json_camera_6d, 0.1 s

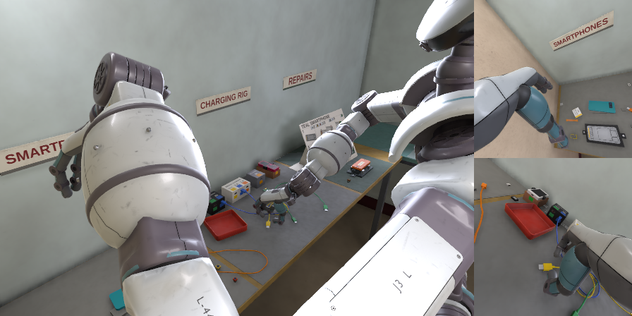R 130 253 1315, -6 88 48, -81 -32 49, 22, tips 25 28 133, 26 86 135, 9 54 93. L -269 66 632, 0 90 44, 95 13 -27, 119, tips 22 14 152, 30 -130 154, 6 -130 154. Base. Camera 825, 0 -90 -44
{"right": {"position": [0.130, 0.253, 1.315], "rotation": [-0.583, 0.355, -0.731, -0.810, -0.323, 0.489], "gripper": 0.022, "thumb": [0.025, 0.028, 0.133], "index": [0.026, 0.086, 0.135], "middle": [0.009, 0.054, 0.093]}, "left": {"position": [-0.269, 0.066, 0.632], "rotation": [0.302, -0.418, 0.857, 0.953, 0.132, -0.272], "gripper": 0.119, "thumb": [0.022, 0.014, 0.152], "index": [0.030, -0.130, 0.154], "middle": [0.006, -0.130, 0.154]}, "base": [0.000, 0.000, 0.000]}

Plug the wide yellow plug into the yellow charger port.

{"right": {"position": [0.131, 0.241, 1.309], "rotation": [-0.583, 0.356, -0.731, -0.811, -0.321, 0.490], "gripper": 0.019, "thumb": [0.025, 0.031, 0.133], "index": [0.026, 0.086, 0.135], "middle": [0.009, 0.054, 0.093]}, "left": {"position": [-0.269, 0.066, 0.632], "rotation": [0.302, -0.418, 0.857, 0.953, 0.131, -0.271], "gripper": 0.119, "thumb": [0.022, 0.014, 0.152], "index": [0.030, -0.130, 0.154], "middle": [0.006, -0.130, 0.154]}, "base": [0.000, 0.000, 0.000]}
